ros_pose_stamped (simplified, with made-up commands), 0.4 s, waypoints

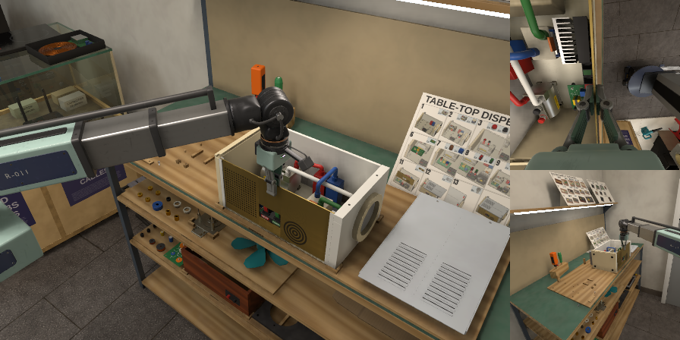R 606 -443 172, 0 1 -100, -100 0 0, 2. Base. Camera -33 -926 829, 61 52 -60, 63 -77 -2
pose: {position: {x: 0.6062, y: -0.4429, z: 0.1715}, orientation: {x: -0.707, y: 0.708, z: 0.003, w: 0.002}}
gripper: {position: 0.0018}
base: {forward: 0.0000, left: 0.0000, turn_left: 0.000}

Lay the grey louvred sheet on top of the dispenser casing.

pose: {position: {x: 0.6075, y: -0.4423, z: 0.1715}, orientation: {x: -0.707, y: 0.708, z: 0.001, w: -0.001}}
gripper: {position: 0.0120}
base: {forward: 0.0001, left: 0.0000, turn_left: 0.000}
